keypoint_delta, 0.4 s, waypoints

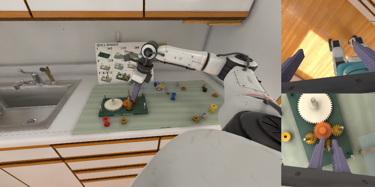R -34 364 492, -28 95 10, 35 0 94, 18. L -314 200 -83, 0 100 0, 62 0 78, 128. Base. Head -51 35. Camera 443, 0 57 82, 100 0 0

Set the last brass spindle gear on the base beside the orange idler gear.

R500516499507500518495500485 L500500500
